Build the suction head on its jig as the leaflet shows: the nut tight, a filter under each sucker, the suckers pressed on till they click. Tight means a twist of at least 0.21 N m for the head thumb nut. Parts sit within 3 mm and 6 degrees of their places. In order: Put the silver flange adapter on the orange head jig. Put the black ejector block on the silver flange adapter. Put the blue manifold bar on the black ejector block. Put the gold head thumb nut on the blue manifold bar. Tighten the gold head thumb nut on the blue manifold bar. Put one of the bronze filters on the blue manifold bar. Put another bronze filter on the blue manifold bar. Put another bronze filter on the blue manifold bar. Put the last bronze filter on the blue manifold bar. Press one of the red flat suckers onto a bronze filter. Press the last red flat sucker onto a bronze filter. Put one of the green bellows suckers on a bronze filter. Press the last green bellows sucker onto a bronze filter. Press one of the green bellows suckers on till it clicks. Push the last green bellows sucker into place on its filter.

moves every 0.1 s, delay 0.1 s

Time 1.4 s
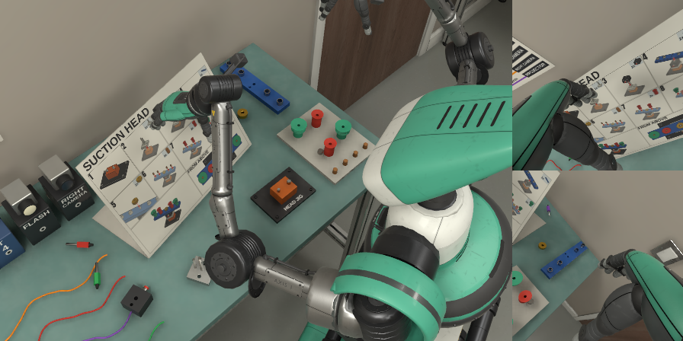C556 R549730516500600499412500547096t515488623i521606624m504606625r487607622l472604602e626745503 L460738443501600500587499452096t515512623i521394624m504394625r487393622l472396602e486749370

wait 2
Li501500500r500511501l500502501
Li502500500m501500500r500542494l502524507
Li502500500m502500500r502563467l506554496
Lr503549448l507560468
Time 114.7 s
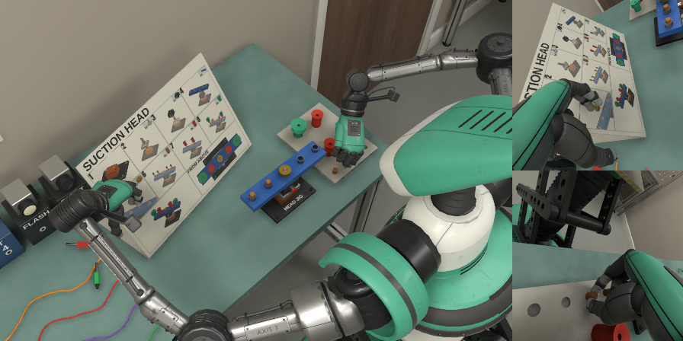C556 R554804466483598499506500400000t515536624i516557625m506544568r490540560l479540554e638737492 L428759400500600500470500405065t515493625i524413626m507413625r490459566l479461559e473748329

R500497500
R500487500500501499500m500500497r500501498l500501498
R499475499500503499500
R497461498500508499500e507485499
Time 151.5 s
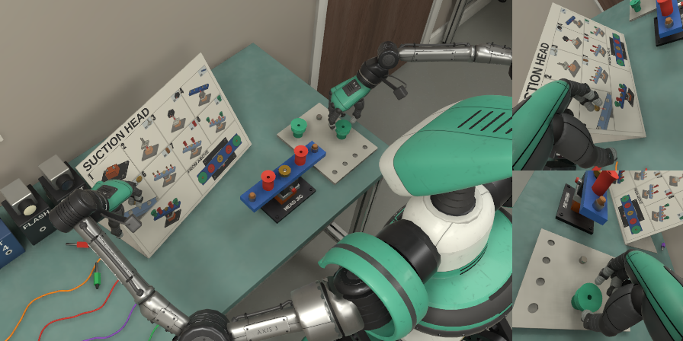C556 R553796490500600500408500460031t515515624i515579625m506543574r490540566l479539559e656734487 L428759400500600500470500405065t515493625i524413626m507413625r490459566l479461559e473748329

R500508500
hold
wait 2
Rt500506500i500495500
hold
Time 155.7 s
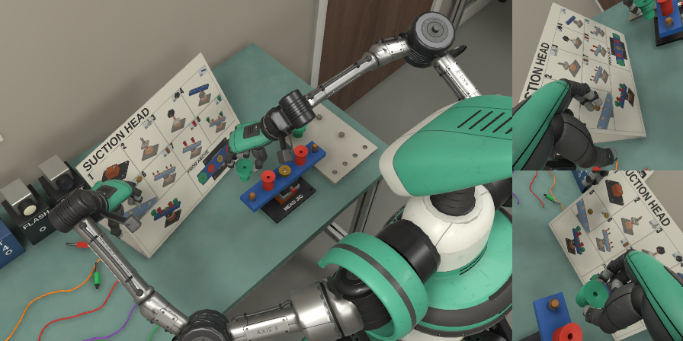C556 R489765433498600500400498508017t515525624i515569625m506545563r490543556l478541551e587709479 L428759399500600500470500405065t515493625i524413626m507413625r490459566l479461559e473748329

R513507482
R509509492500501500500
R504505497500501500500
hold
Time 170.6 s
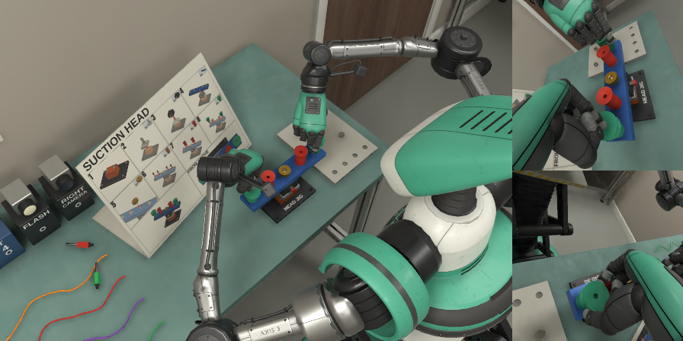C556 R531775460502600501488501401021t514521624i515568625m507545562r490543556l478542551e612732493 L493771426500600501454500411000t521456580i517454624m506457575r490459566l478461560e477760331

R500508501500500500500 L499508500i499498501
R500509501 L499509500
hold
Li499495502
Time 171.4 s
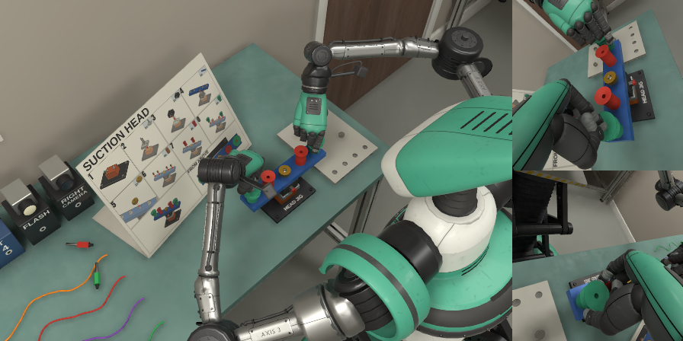C556 R531776460501600501488501401020t514521624i515568625m507545562r490543556l478542551e612732493 L494771425500600501454501411000t521456580i518455623m506457575r490459566l478461560e477760331

R499511501i506464484 L498511500i499494502
Li499493502
Li498492503
L498511500
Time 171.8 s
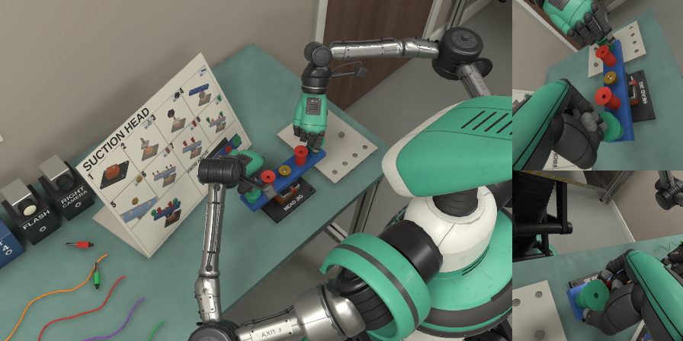C556 R531776460501600501488501401020t514521624i516568625m507545562r490543556l478542551e612733493 L494771426500600501454501411000t521456580i518456623m506457575r490459566l478461560e477760330

Li498491503
Li498490503
R499508501 L498509500i498489503
R499505501 L498506500
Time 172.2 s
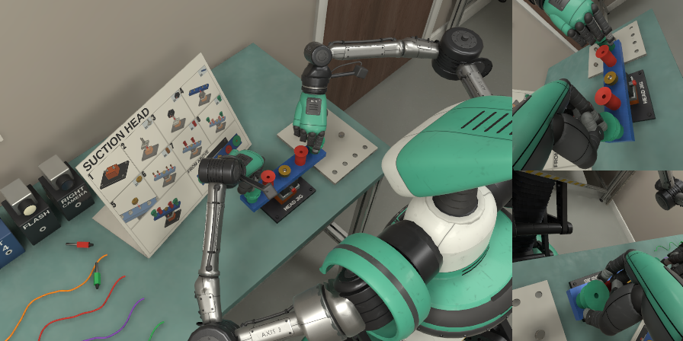C556 R531776460501600501488501401020t514521624i516568625m507545562r490543556l478542551e612733493 L494771425500600501454501411000t521456580i518455624m506457575r490459566l478461560e477760330

R499503502e500497500 L499503501
R499501502 L499500501
R499499502 L499497502i498489503
R499497502 L499494502i498489503
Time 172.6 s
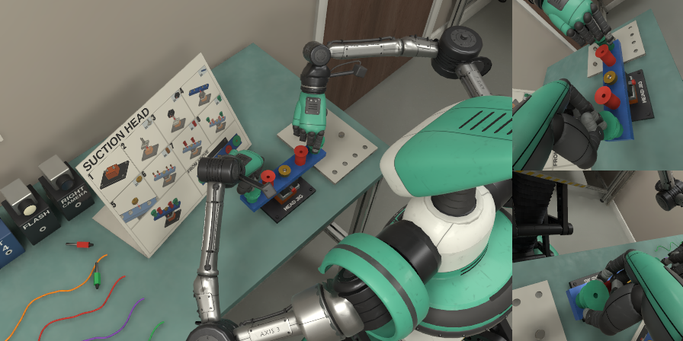C556 R531776460502600501488501401020t514521624i516568625m507545562r490543556l478542551e612732493 L493771425500600500454500411000t521456580i517452624m506457575r490459566l478461560e477760331

hold
L501498500i499500500
Li501507498
Li501508498
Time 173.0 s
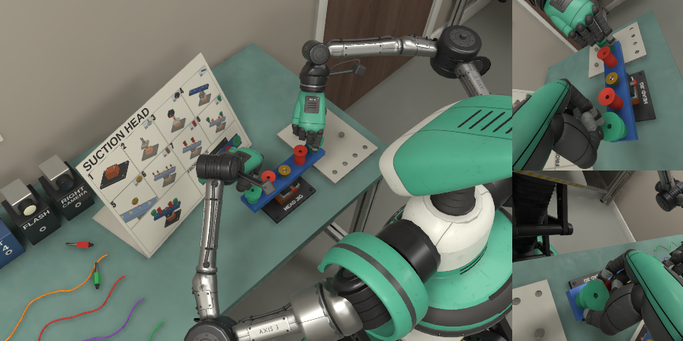C556 R531775460502600501488501401020t513521624i516568625m507545562r490543556l478542551e611732493 L493769426500600500454500411000t521456580i516445626m506457575r490459566l478461560e476760332

Rt505531490i504470488
Rt502512498i501488497
R500498500t501500500i502500500
R500498500t501499500i502501500
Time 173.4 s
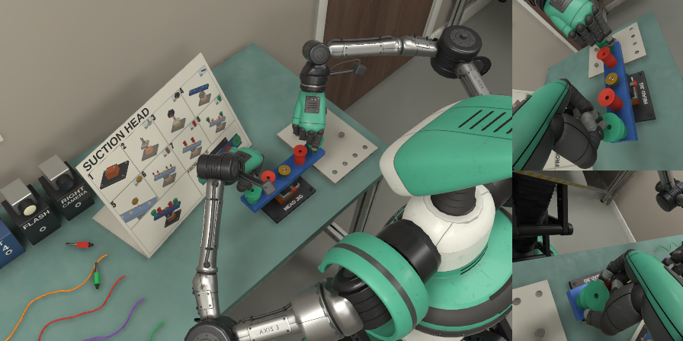C556 R531775460502600501489501401022t513520624i516570625m507545562r490543556l478542551e611731493 L493769426500600500454500411000t521456580i517452625m506457575r490459566l478461560e476760332

Rt500499500i501501500
Rt500498500i500501500
Rt500496500i500504500m500500501r500499501l500500501
Rt501492500i499510500m500499505r500498504l501498503 L500498500
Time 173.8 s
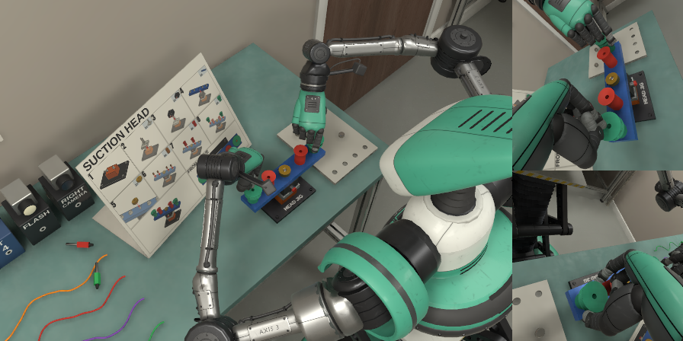C556 R531775460502600501488501401027t513517624i516573625m507545563r490543556l478542551e611731493 L493769426500600500454500411000t521456580i517452625m506457575r490459566l478461560e476760332

Rt501494500i499508500m500499506r500499503l501497504 L500489500
R500498500t501498500m500500506r500499506l500499504 L499477498
R500490500m500500506r500499505l500500503 L495466490
R501479500t501501500m499499505r500500504l500500503 L490461480
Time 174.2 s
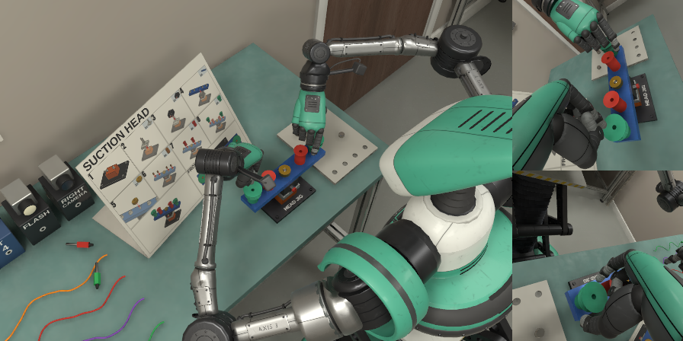C556 R531773461502600501488501401035t514512624i515580625m507544571r490541563l478540556e611731493 L492761424500600500454500411000t521456580i517452625m506457575r490459566l478461560e475757334

R510469503r500500502 L487462474
R521463508m500500502r500500502l500500502e519486502 L486467474
R527463512500500501500e525486502 L489474479
R528468512499499501500l501500501e524488501 L492482484
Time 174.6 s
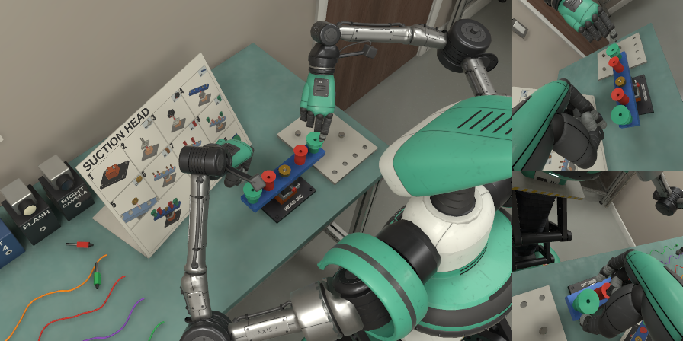C556 R538759463501600501488501401034t515512624i515580625m506544574r490541565l478540559e618726493 L487747414500600500454500411000t521456580i517452625m506457575r490459566l478461560e474751329

R523475510e519492500 L496490491
R517482507499500500500l501499501 L498497497500500500500
R509490504
hold
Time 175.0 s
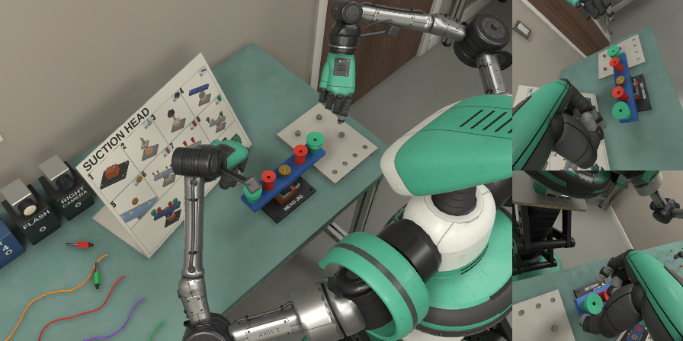C556 R545751467500600500489500401035t515512624i515580625m506544574r490541566l479539560e624723493 L486744412500600500454500411000t521456580i517452625m506457575r490459566l478461560e474749328

hold
hold
hold
Lt499500506i499493502m500500503
Lt498507527i500475505m499497520
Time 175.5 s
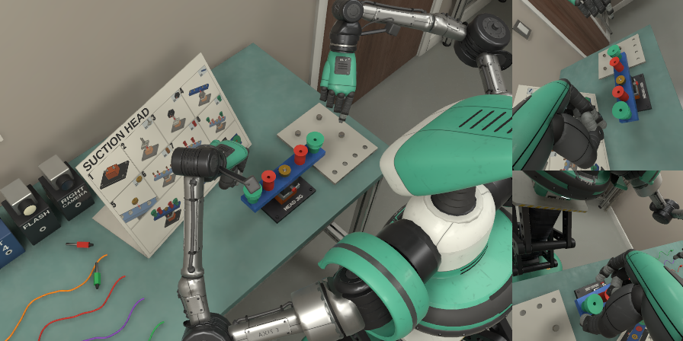C556 R545750467500600500489500401035t515512624i515580625m506544574r490541566l479539560e624723493 L485744412500600500454500411000t521456581i517451625m506457575r490459566l478461560e474750328

Lt496530542i501458503m499475542
L500499500t495548534i504459499m500451544
Lt496548514i503469496m501444526l501500500
Lt498528500i503481495m501469507
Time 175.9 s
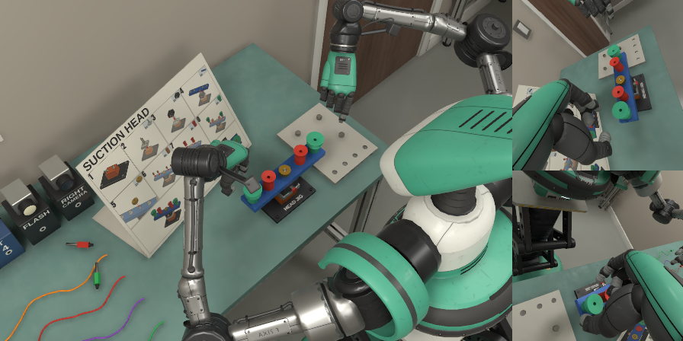C556 R545751467500600500489500401035t515512624i515580625m506544574r490541566l479539560e624723493 L485744412500600500454500411063t516493625i519408628m505421624r490459566l478461560e474749328

Lt500512497i504490497m501483499
Lt500504499
hold
Lm500498500
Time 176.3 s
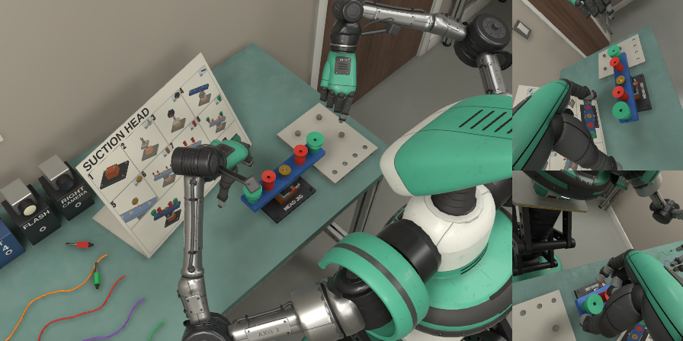C556 R545751467500600500489500401035t515512624i515580625m506544574r490541566l479539560e624723493 L485744412500600500454500411096t515512623i523398626m506395625r490459566l479461560e474749328

hold
hold
R493505497500496500500
R482513493500491500500
R473523489500484500500
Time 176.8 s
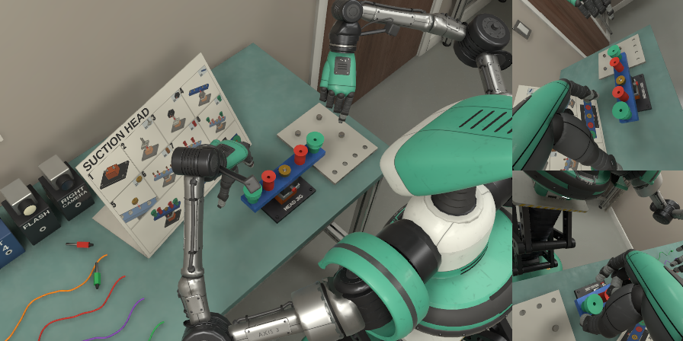C556 R543752466500600500493500400035t515512624i515580625m506544574r490541566l479539560e619724493 L486744412500600500454500411096t515512623i523398626m506393625r490459566l479461560e474749328

R469529488501478500500
R475534490501476500500
R484537493500478500500e469512493
R493533497500483501500e481510495
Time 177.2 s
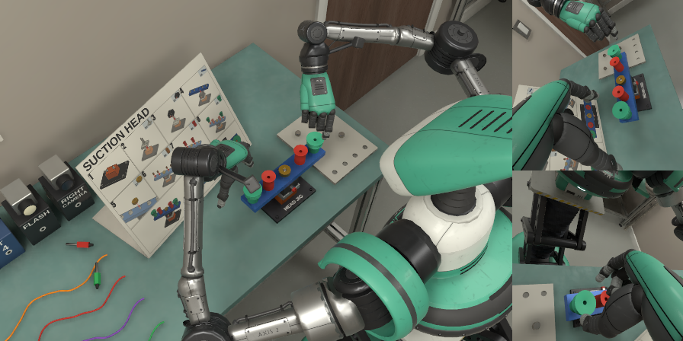C556 R533763462501600500519500402035t515512624i515580625m506544574r490541566l479539560e605728491 L485744412500600500454500411096t515512623i523398626m506393625r490459566l479461560e474749328

R498525499500489501500e492508498
R500513500500495501500
R501506500500498500500
hold
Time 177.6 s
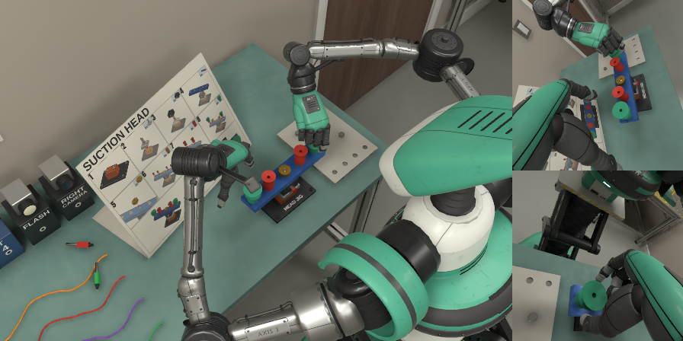C556 R531774461500600500537500407035t515512624i515580625m506544574r490541566l479539560e600731490 L486744412500600500454500411096t515512623i523398626m506393625r490459566l479461560e474750329

hold
R502499498
R503499496
R504500495
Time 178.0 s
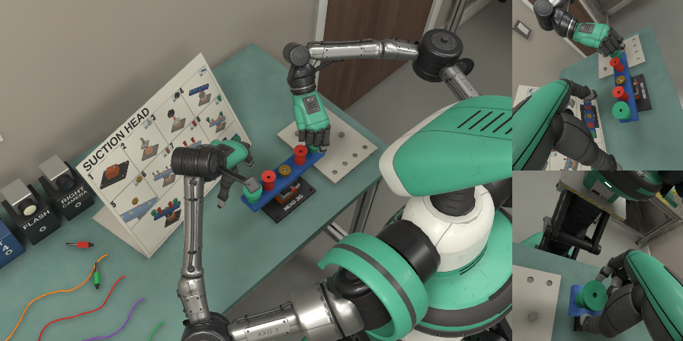C556 R531774461500600500537500407035t515512624i515580625m506544574r490541566l479539560e601731490 L485744412500600500454500411096t515512623i523398626m506393625r490459566l479461560e474750329

R503500496
R502499498
R502499498
hold
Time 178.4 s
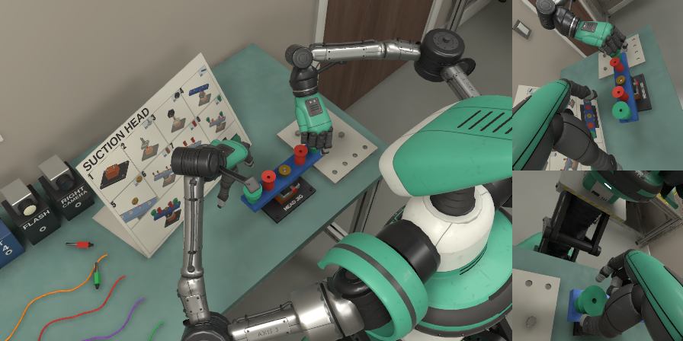C556 R532774459500600500537500407035t515512624i515580625m506544574r490541566l479539560e602732490 L485744412500600500454500411096t515512623i523398626m506393625r490459566l479461560e474750329

R502500498
Rt500502500
hold
hold
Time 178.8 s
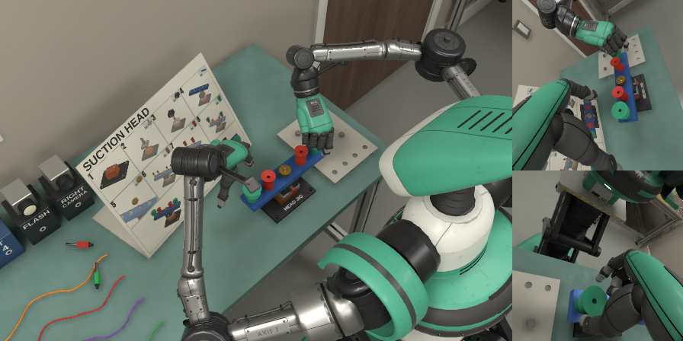C556 R533774459500600500537500407035t515512624i515580625m506544574r490541566l479539560e602732490 L485744412500600500454500411096t515512623i523398626m506393625r490459566l479461560e474750329

R498499502
R496497504t501503500
R497487504t501502500
R500475503501501500500t500499500
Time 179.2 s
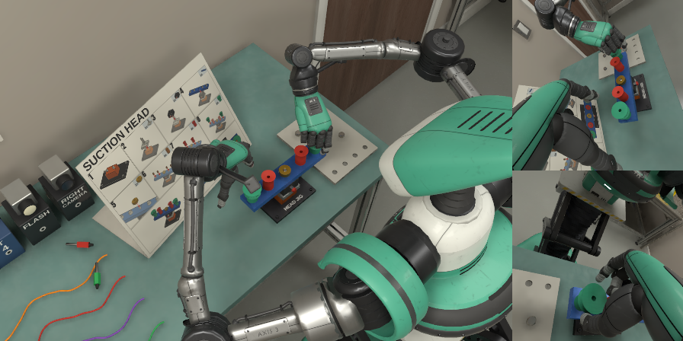C556 R532772460500600500537500407033t515514624i515580625m506544574r490541566l479539560e601731490 L485744412500600500454500411096t515512623i523398626m506393625r490459566l479461560e474750329

R509464504501506500500
R519458506500511500500e523481505
R525459508500514500500
R525463508500515500500
